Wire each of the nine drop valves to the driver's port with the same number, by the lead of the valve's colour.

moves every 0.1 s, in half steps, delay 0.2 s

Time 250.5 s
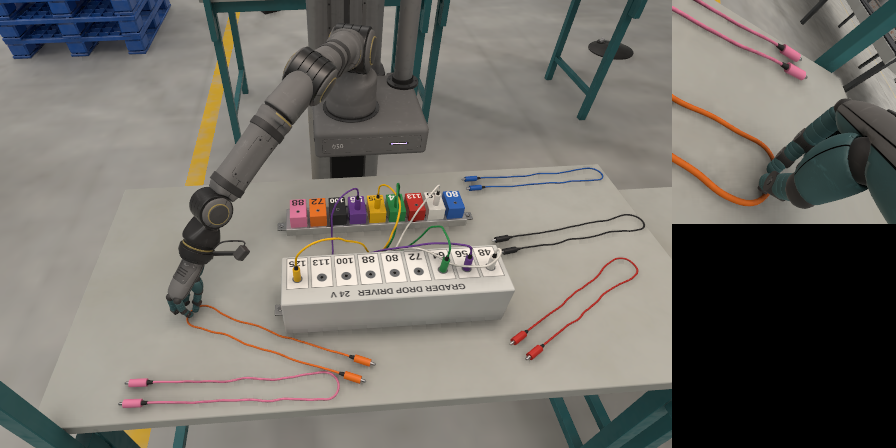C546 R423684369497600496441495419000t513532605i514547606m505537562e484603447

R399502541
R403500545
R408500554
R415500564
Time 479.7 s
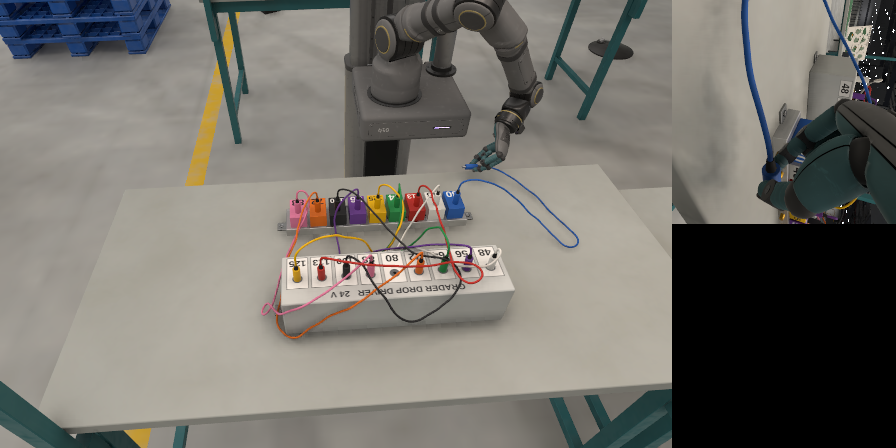C546 R587676468429570496503498400004t512528604i513550605m506538553e570580478

hold
R498470498500500498500
R498440496500502496500
R497398490501504486500
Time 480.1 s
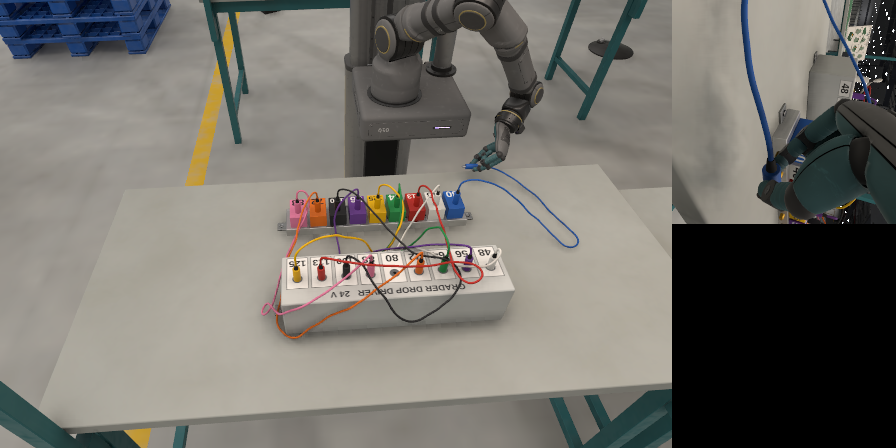C546 R587675468429570496503498400004t512528604i513550605m506538553e570580478

R493372485502506478500t501508498i501493498
R492354475500508472500t501509498i501491497
R488350465500508468500t501511497i502489496e388394607
R488358445500508468500t501512496i502487495e401412621
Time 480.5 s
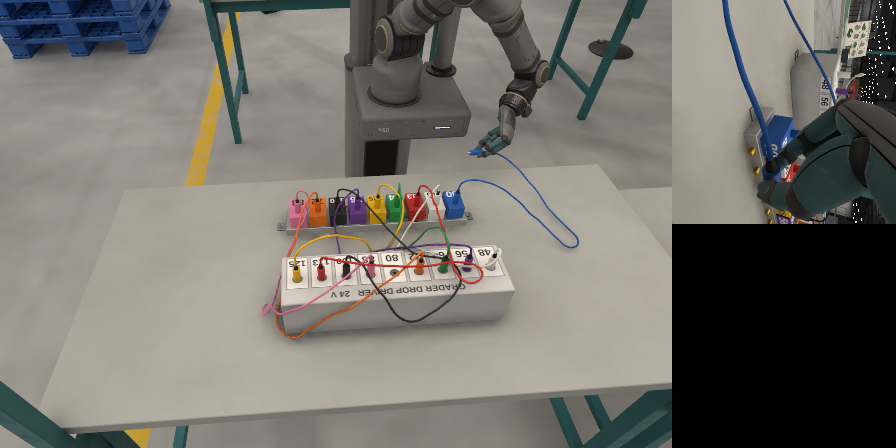C546 R587661467435576498501498400004t512528604i513550605m506538553e563570483

R483374423500508468500t502514495i503486494
R481402394498508468500t502516495i503484494
R477432372498510468500
R470460358496508468500
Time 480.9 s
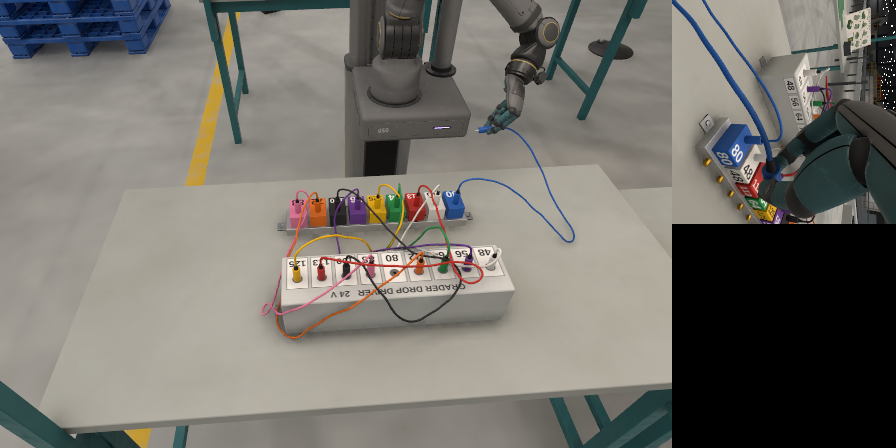C546 R585640459449586501496499400003t512528604i514549605m506538553e546555500

R460480351496508468500t502514495i501486494
R444492352496508466500t503515494i502485493
R430496357496510466500
R413498364496510466500
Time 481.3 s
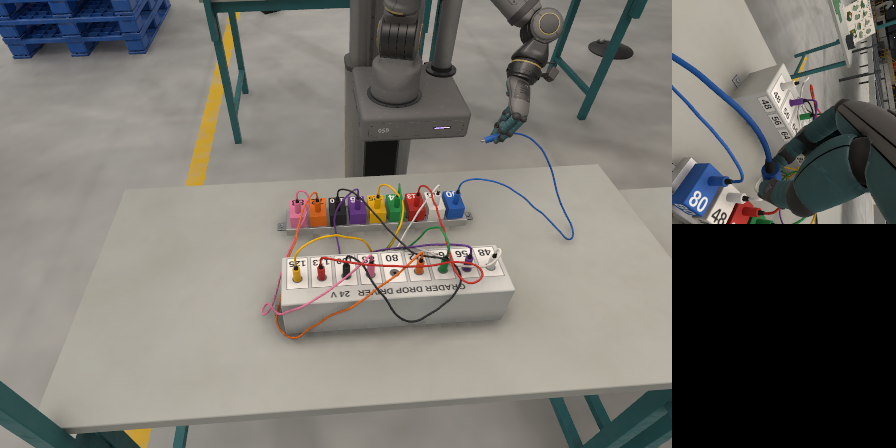C546 R581633435467594502491499400003t512528604i514549605m506538553e540553503

R403500373494510466500i501485494
R392500378494510466500
R388500384494510466500
R388500384492510467500
